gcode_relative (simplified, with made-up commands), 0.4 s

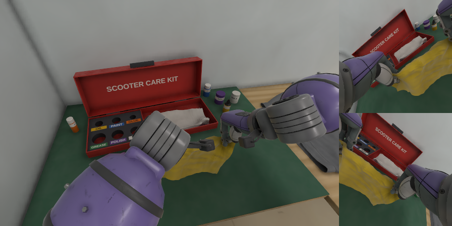R 475 -126 156, 3 -1 -100, 94 -33 3, 0, tips 11 52 118, 20 40 121, 2 59 125, -13 47 122. L 559 42 156, 3 -1 -100, -89 45 -3, 0, tips 13 -40 124, 22 -49 125, 3 -49 126, -13 -47 122. Base. Camera 334 192 550, 58 -45 -68, -61 -79 0

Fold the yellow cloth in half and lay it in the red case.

T1 G91 G1 X11.1 Y-5.4 Z-13.4 A-0.1 B-0.7 C0.0 S0.0
T2 G91 G1 X11.1 Y-5.1 Z-14.1
